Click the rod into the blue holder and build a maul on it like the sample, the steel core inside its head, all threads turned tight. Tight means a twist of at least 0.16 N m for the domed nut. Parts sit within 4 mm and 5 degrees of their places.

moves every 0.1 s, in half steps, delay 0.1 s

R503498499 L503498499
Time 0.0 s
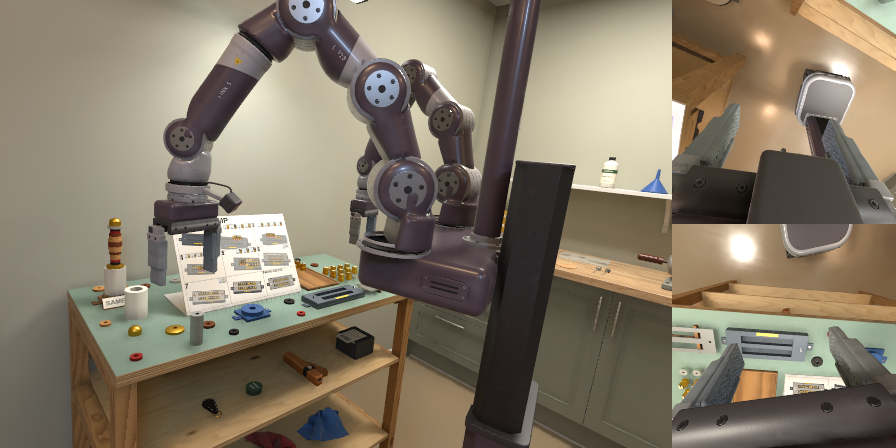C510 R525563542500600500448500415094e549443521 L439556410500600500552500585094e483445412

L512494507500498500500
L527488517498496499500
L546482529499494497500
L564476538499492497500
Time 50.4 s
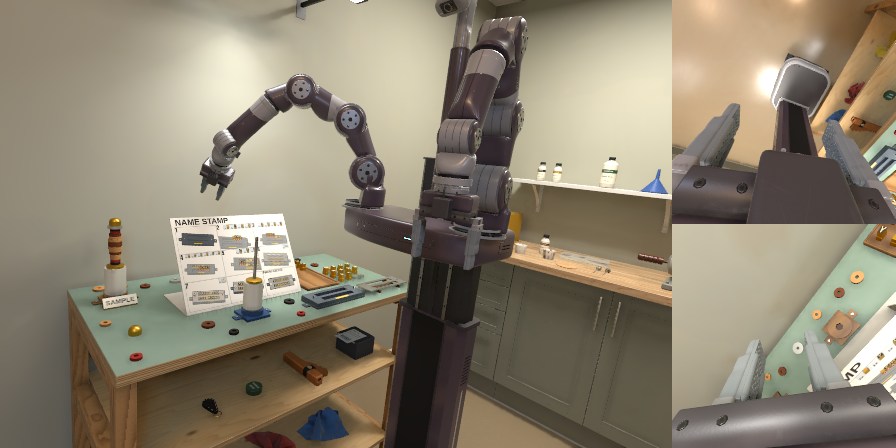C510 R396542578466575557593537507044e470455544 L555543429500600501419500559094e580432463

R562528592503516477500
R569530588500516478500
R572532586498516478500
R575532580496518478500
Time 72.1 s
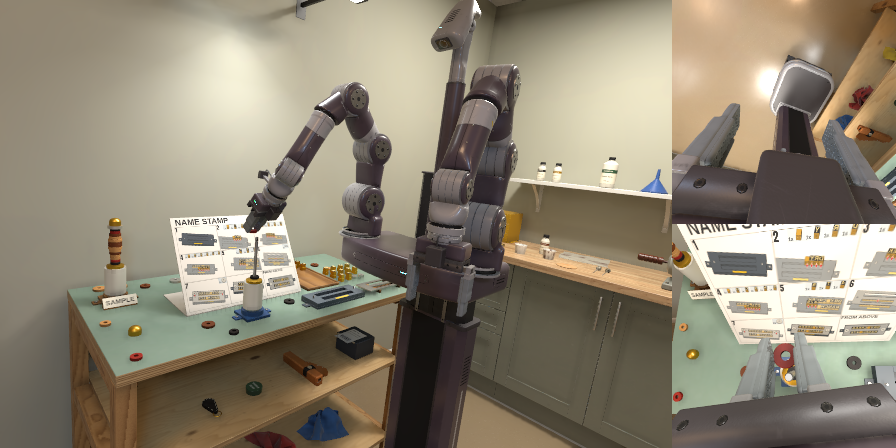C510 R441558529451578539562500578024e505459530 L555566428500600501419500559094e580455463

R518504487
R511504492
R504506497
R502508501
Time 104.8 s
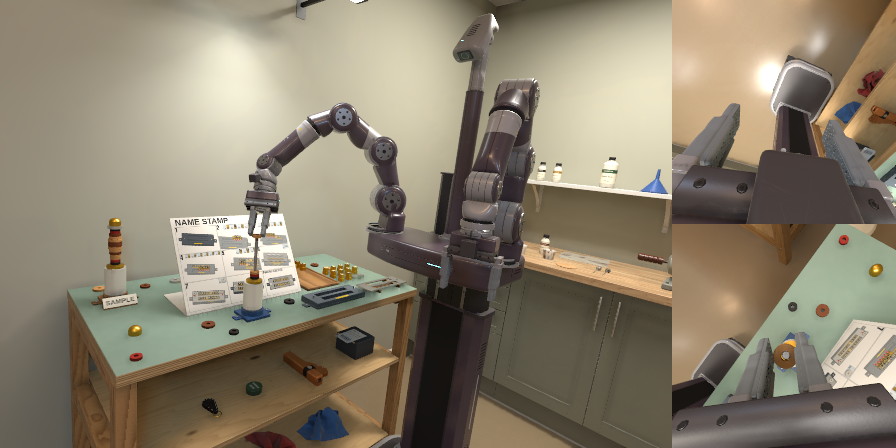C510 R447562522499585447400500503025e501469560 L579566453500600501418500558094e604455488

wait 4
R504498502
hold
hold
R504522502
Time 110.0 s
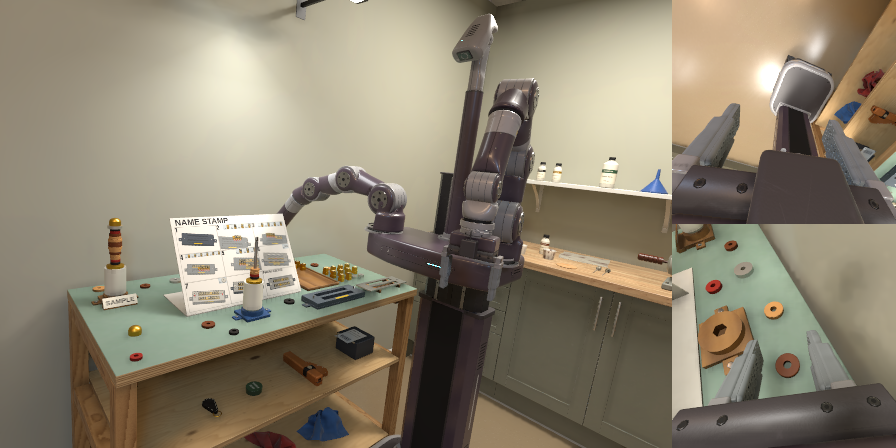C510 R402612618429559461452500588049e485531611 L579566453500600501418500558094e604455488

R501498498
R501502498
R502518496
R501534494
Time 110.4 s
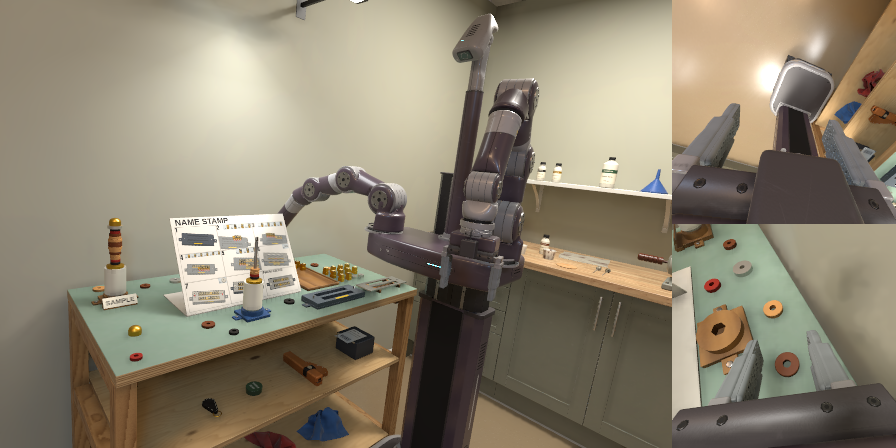C510 R402613618429559461452500588049e485532611 L579566453500600501418500558094e604455488

R501540494
R500534496
R502520496
hold
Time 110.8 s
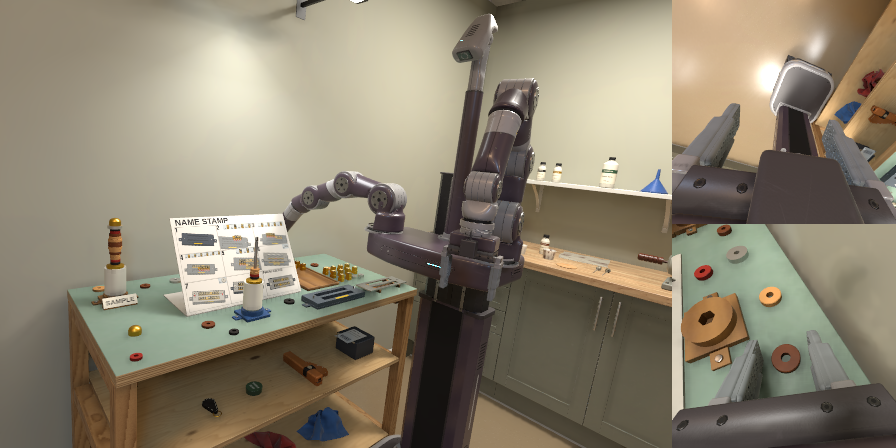C510 R402621618429559461452500588049e484539611 L579566453500600501418500558094e604455488

R503498499
R503498499500500500460
R503498499500500500460
R503498499500500500460
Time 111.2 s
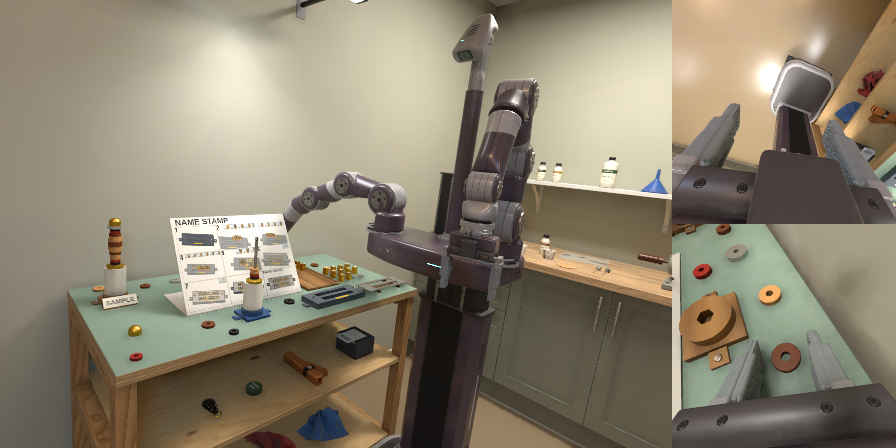C510 R402621618429559461452500588034e484540611 L579566453500600501418500558094e604455488

R503498499500500500490
R501494498500500500490
R499476497500500500490
R497452494499498502500
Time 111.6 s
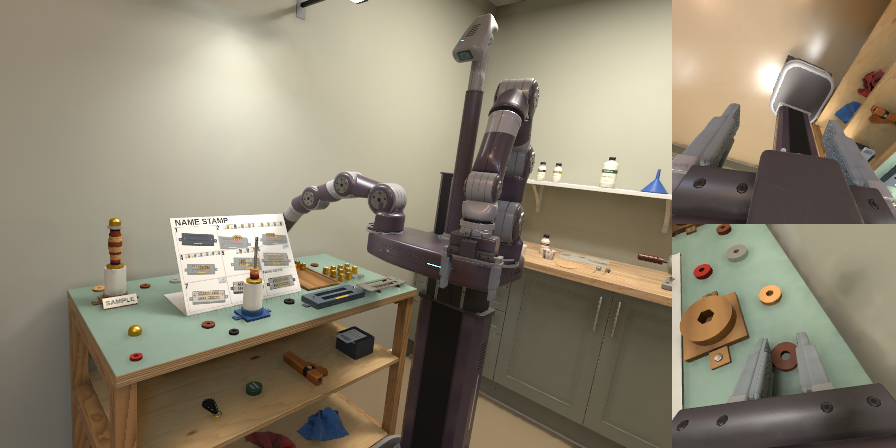C510 R402621617429559461452500588028e484540611 L579566453500600501418500558094e604455488

R490432485496496503500
R483418473491494504500
R477408463490494506500
R474400455489492508500
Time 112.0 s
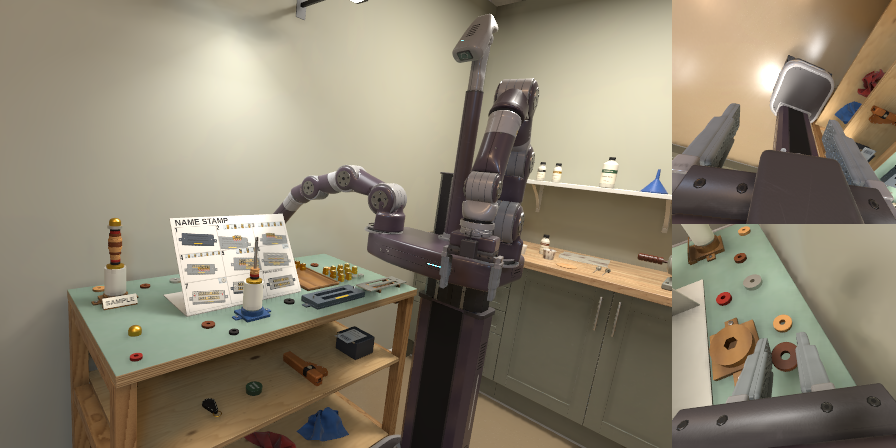C510 R399606614429555457450502587028e484530610 L579566453500600501418500558094e604455488

R478396448486490509500
R482394445486488509500
R487396443487488507500
R491398439488486505500
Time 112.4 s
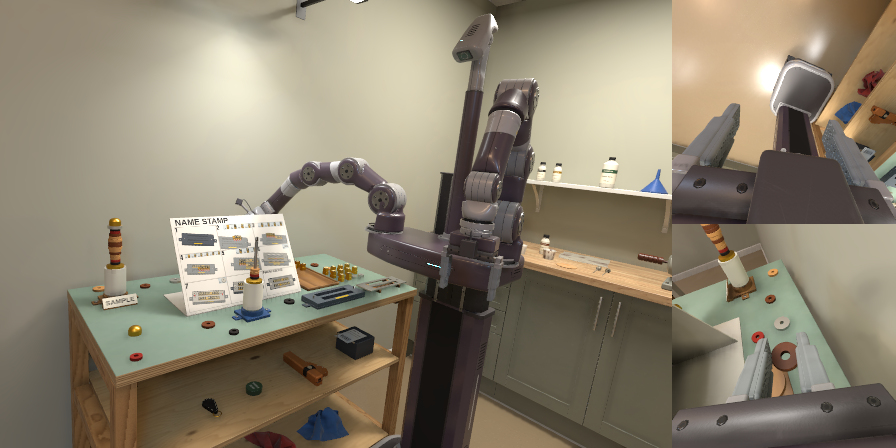C510 R394585603429547448444506583028e483517606 L579566453500600501418500558094e604455488

R498398436488486505500
R502402431490484506500
R509406428492482507500
R516410423493482505500
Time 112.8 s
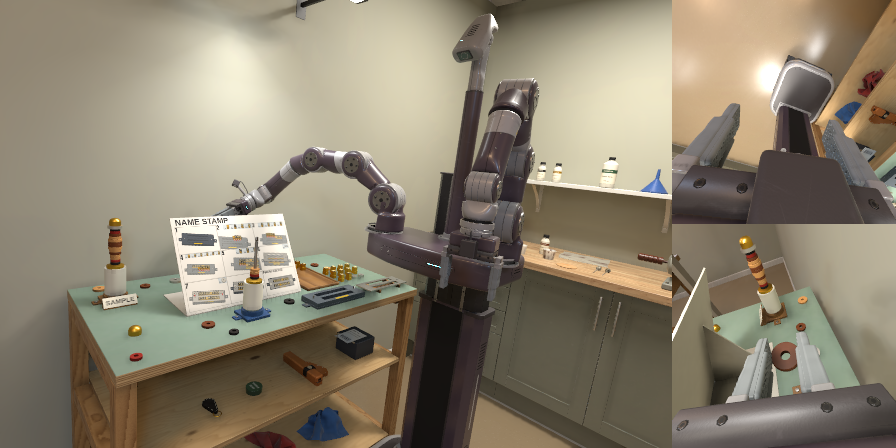C510 R393565589433541438436510576028e483504600 L579566453501600501418500558094e604455488

R524420416495480504500
R532430409498476504500
R540446403501474503500
R548462401505474503500
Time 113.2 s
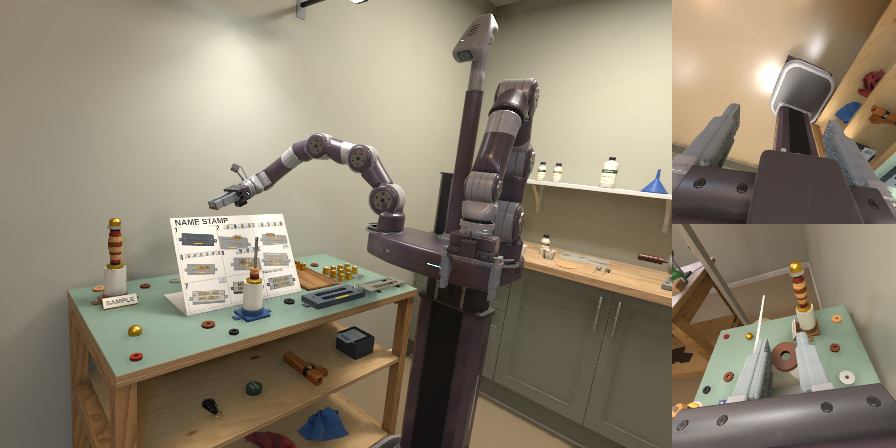C510 R398549572441538428426509566028e486492592 L579566453501600501418500558094e604455488

R556480398508472502500
R563492398509468500500
R567504402512468499500
R571514404514468499500
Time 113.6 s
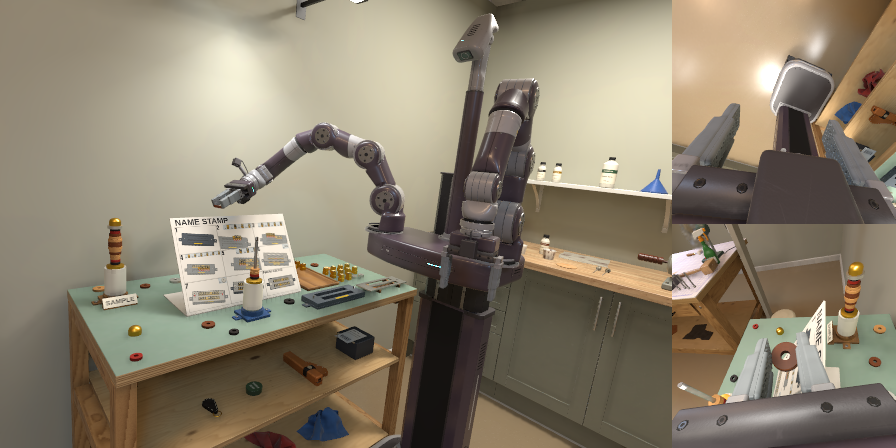C510 R410546551456542420414505550028e490483583 L579566453501600501418500558094e604455488

R577520410514466499500
R582524414514466499500
R588526420513466500500
R589528425513466500500
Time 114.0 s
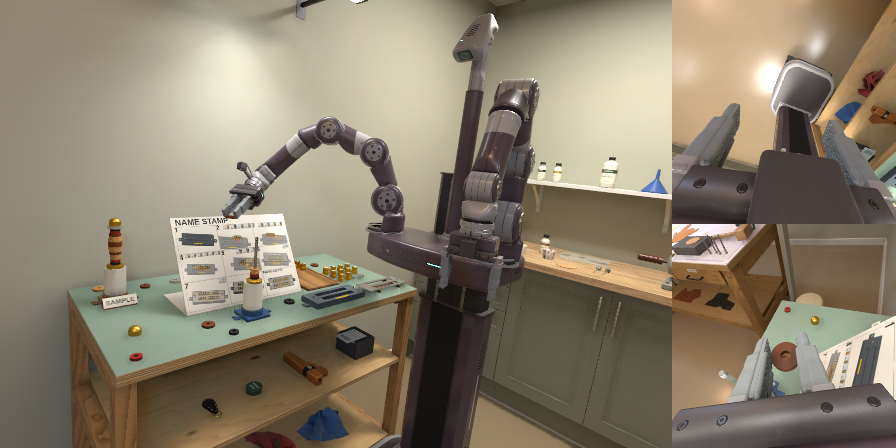C510 R425551532474550417405501530028e493479574 L579566453501600501418500558094e604455488

R586526435512466499500
R580522447510470498500
R566518460508476497500
R548512473507482499500
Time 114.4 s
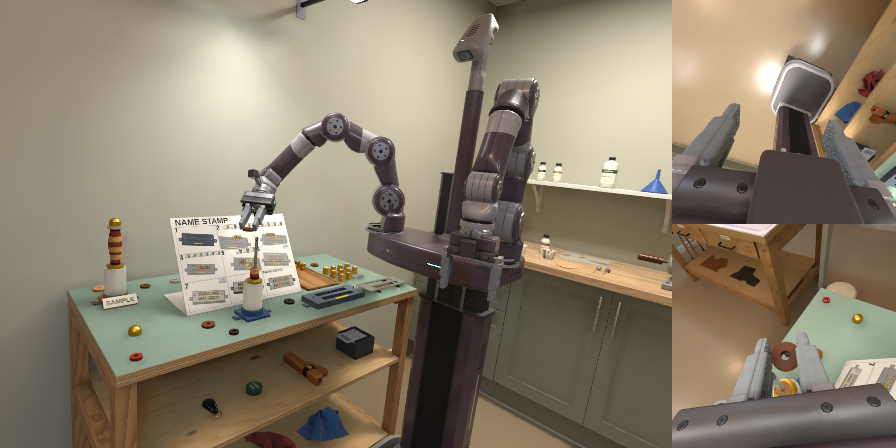C510 R442556519492557418400500509028e497476567 L579566453500600501418500558094e604455488

R525506486
hold
hold
hold
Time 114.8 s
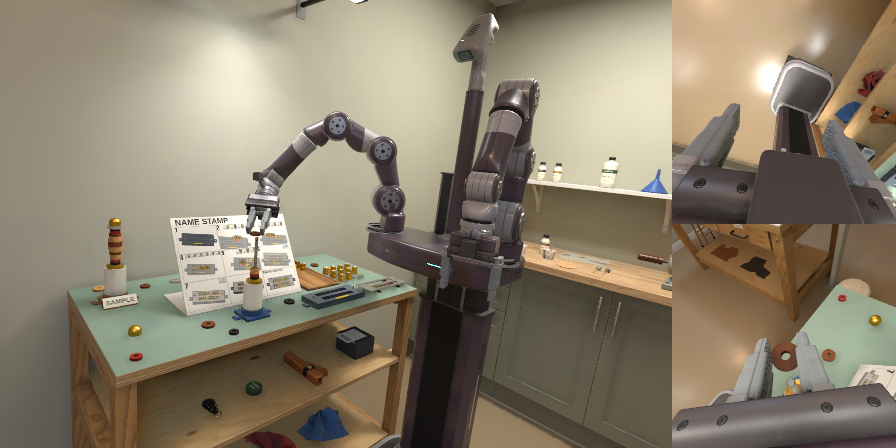C510 R447557516497559419400500503028e498476565 L579566453500600501418500558094e604455488

hold
R503500515
R504500527
R503502529
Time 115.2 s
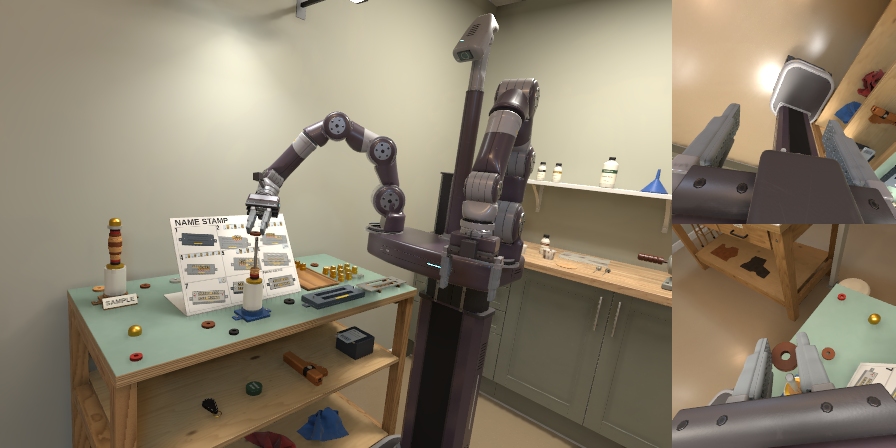C510 R447558518497559419400500503028e498476566 L579566453500600501418500558094e604455488

R504502522500498500500
R502504513
R502506505
R502508501
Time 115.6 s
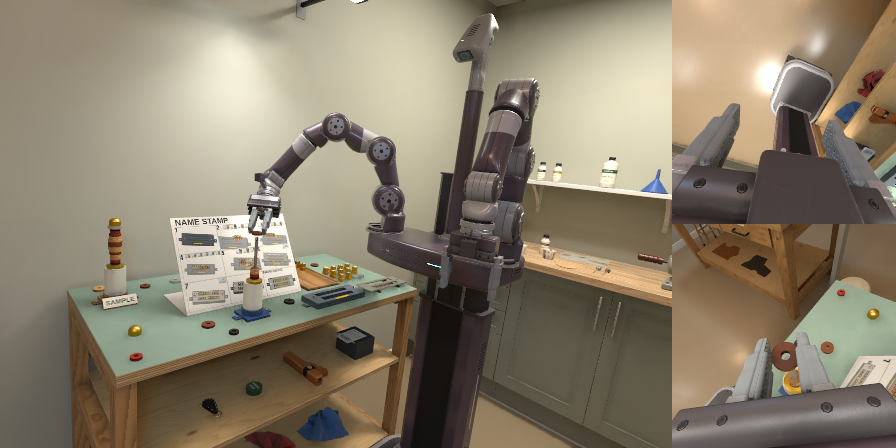C510 R447558522498559419400500502028e498476568 L579566453500600501418500558094e604455488

R502508501
R502510501
R502510501
hold
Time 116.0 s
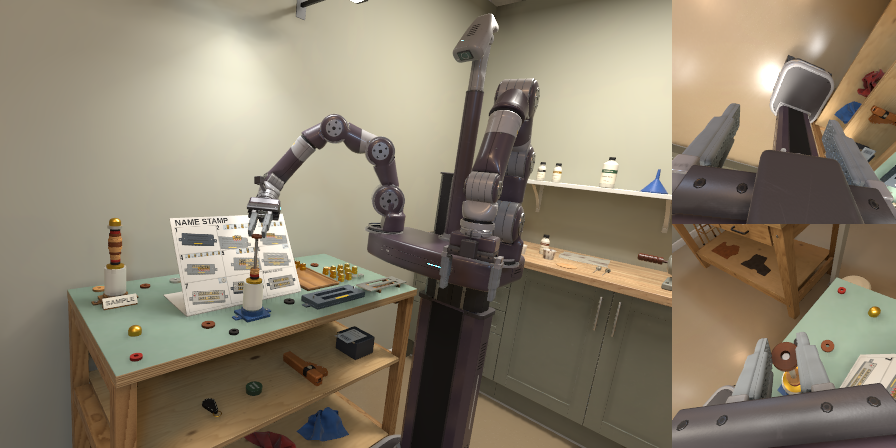C510 R447561522498559419400500502028e497477568 L579566453500600501418500558094e604455488

hold
hold
R503518499
R502542501
